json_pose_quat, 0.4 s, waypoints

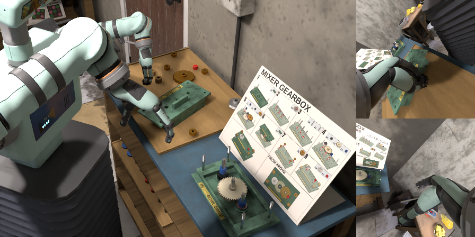R 432 -135 1312, 0 0 -100, 100 0 0, 81, tips 13 -10 103, 18 89 104, 3 90 105. L 119 480 949, -1 1 -100, -67 74 2, 16, tips 13 -25 104, 20 -54 105, 6 -54 105. Base. Camera 711 -659 1848, -28 70 -65, 93 37 0
{"right": {"position": [0.432, -0.135, 1.312], "rotation": [0.000, 0.707, 0.707, -0.002], "gripper": 0.081, "thumb": [0.013, -0.010, 0.103], "index": [0.018, 0.089, 0.104], "middle": [0.003, 0.090, 0.105]}, "left": {"position": [0.119, 0.480, 0.949], "rotation": [0.003, 0.360, -0.933, -0.008], "gripper": 0.016, "thumb": [0.013, -0.025, 0.104], "index": [0.020, -0.054, 0.105], "middle": [0.006, -0.054, 0.105]}, "base": [0.000, 0.000, 0.000]}

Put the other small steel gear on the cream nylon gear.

{"left": {"position": [0.241, 0.389, 0.969], "rotation": [-0.002, 0.376, -0.927, -0.003], "gripper": 0.001, "thumb": [0.014, -0.038, 0.100], "index": [0.019, -0.048, 0.103], "middle": [0.005, -0.048, 0.102]}}
